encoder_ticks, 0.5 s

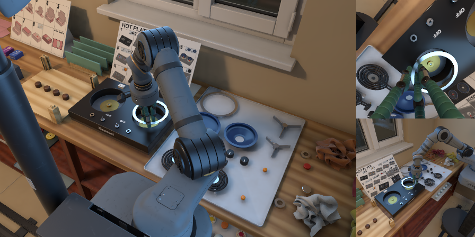R joints 3 -57 50 91 -18 41 50, 486 338 94, 10 1 -100, 0 100 1, 20. Torso joints 831. Base. Camera -227 -198 982, 62 35 -70, 50 -87 1
2077,1397,2614,3085,1846,2516,2616,20,831,0,0,2048

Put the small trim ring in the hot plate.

2070,1391,2632,3081,1851,2497,2636,11,831,0,0,2048
